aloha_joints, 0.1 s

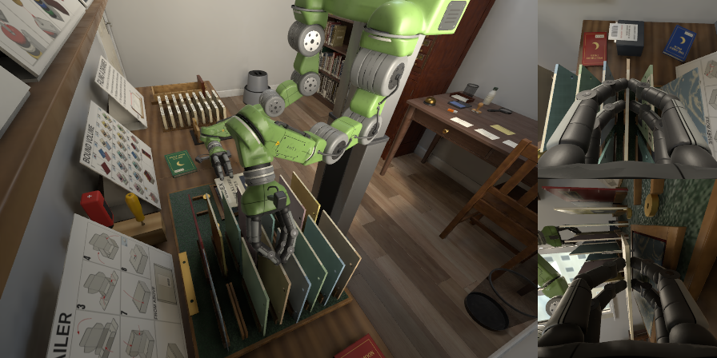R joints 4 -8 56 26 114 -111 110, 490 16 69, 0 98 -20, 0 -20 -98, 3, tips 18 -9 147, 18 10 148, -18 11 148, -18 -8 146. L joints 17 1 77 46 93 134 -84, 512 486 257, 0 61 -79, 100 -1 0, 0, tips 18 7 146, 18 -6 147, -18 -8 147, -18 9 147. Torso joints 724. Base. Camera 655 717 695, -33 -67 -66, -91 40 5
[0.304, 0.011, 1.340, 0.799, 1.619, 2.343, -1.462, 0.00, 0.018, 0.007, 0.146, 0.018, -0.006, 0.147, -0.018, -0.008, 0.147, -0.018, 0.009, 0.147, 0.078, -0.146, 0.984, 0.460, 1.987, -1.936, 1.918, 0.02, 0.018, -0.009, 0.147, 0.018, 0.010, 0.148, -0.018, 0.011, 0.148, -0.018, -0.008, 0.146, 0.724, 0.000, 0.000, 0.000]

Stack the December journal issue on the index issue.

[0.304, 0.034, 1.412, 0.751, 1.564, 2.405, -1.533, 0.00, 0.018, 0.004, 0.145, 0.018, -0.001, 0.145, -0.018, -0.002, 0.145, -0.018, 0.003, 0.145, 0.079, -0.151, 0.993, 0.463, 1.990, -1.940, 1.928, 0.04, 0.018, -0.011, 0.146, 0.018, 0.012, 0.147, -0.018, 0.012, 0.147, -0.018, -0.011, 0.145, 0.724, 0.000, 0.000, 0.000]
